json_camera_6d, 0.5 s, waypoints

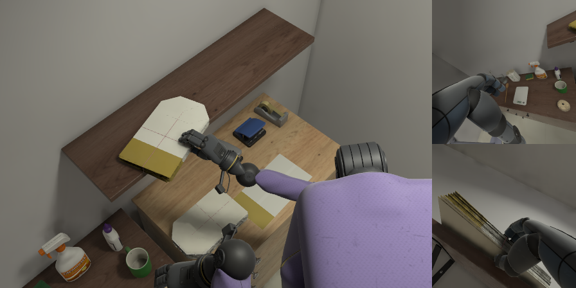R -86 -4 1295, -87 -25 43, -19 -63 -75, 19, tips 17 27 104, 26 61 106, 7 61 106. L -62 287 914, 2 58 81, 100 -1 -2, 83, tips 17 11 104, 26 -92 107, 7 -92 107. Camera 1576, -2 -58 -81
{"right": {"position": [-0.086, -0.004, 1.295], "rotation": [-0.461, 0.733, -0.500, -0.192, -0.632, -0.751], "gripper": 0.019, "thumb": [0.017, 0.027, 0.104], "index": [0.026, 0.061, 0.106], "middle": [0.007, 0.061, 0.106]}, "left": {"position": [-0.062, 0.287, 0.914], "rotation": [-0.001, -0.814, 0.581, 1.000, -0.014, -0.017], "gripper": 0.083, "thumb": [0.017, 0.011, 0.104], "index": [0.026, -0.092, 0.107], "middle": [0.007, -0.092, 0.107]}}

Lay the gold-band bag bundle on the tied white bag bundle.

{"right": {"position": [-0.085, -0.009, 1.289], "rotation": [-0.470, 0.732, -0.494, -0.185, -0.628, -0.756], "gripper": 0.004, "thumb": [0.021, 0.055, 0.091], "index": [0.026, 0.039, 0.096], "middle": [0.007, 0.050, 0.102]}, "left": {"position": [-0.062, 0.287, 0.914], "rotation": [-0.002, -0.815, 0.580, 1.000, -0.013, -0.016], "gripper": 0.083, "thumb": [0.017, 0.011, 0.104], "index": [0.026, -0.092, 0.107], "middle": [0.007, -0.092, 0.107]}}
